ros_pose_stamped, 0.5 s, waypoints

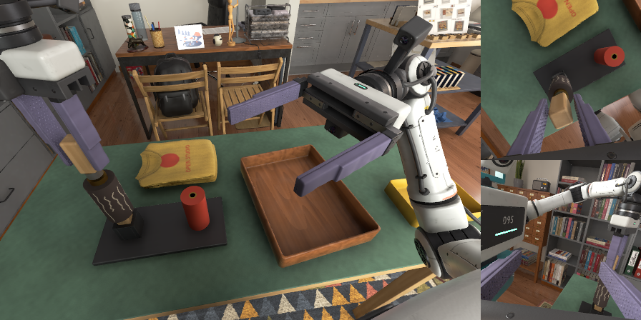R 322 -133 311, -16 98 -7, 99 16 4, 128. L 472 105 239, 0 0 -100, -55 -83 0, 42. Base. Head -22 43. Camera 147 -31 472, 68 -27 -69, -37 -93 0
right_pose: {position: {x: 0.3223, y: -0.1335, z: 0.3107}, orientation: {x: -0.463, y: -0.566, z: -0.453, w: 0.510}}
right_gripper: {position: 0.1280}
left_pose: {position: {x: 0.4719, y: 0.1048, z: 0.2388}, orientation: {x: 0.957, y: -0.290, z: -0.002, w: 0.000}}
left_gripper: {position: 0.0423}
base: {forward: 0.0000, left: 0.0000, turn_left: 0.000}
head: {pan: -0.379, tilt: 0.756}

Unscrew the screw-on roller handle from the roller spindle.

right_pose: {position: {x: 0.3227, y: -0.1331, z: 0.3106}, orientation: {x: -0.463, y: -0.566, z: -0.453, w: 0.510}}
left_pose: {position: {x: 0.4715, y: 0.1047, z: 0.2383}, orientation: {x: 0.689, y: -0.724, z: 0.000, w: 0.004}}
base: {forward: -0.0004, left: 0.0001, turn_left: 0.000}
